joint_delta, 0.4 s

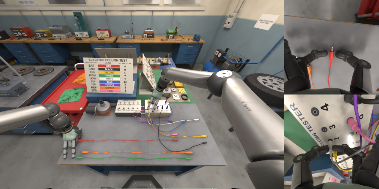R joints 92 16 -116 59 -55 24 -24, 671 -87 82, 3 28 -96, -96 26 5, 6, tips 0 -15 128, 23 104 128, 0 9 130, -23 101 130. L joints 90 73 -120 106 -64 -5 -58, 382 438 2, -9 -1 -100, 100 1 -10, 17, tips 0 18 129, 23 -103 129, 0 -17 130, -23 -100 131. Torso joints 857. Base. Head 0 44. Camera 136 2 687, 72 0 -70, 0 -100 0

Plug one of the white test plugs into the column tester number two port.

R496493496491499500498494t500509496i500499500m500485491r500499501 L499497500496500502500502t500502501i500501501m500500500r500497497 B500500500 E499500
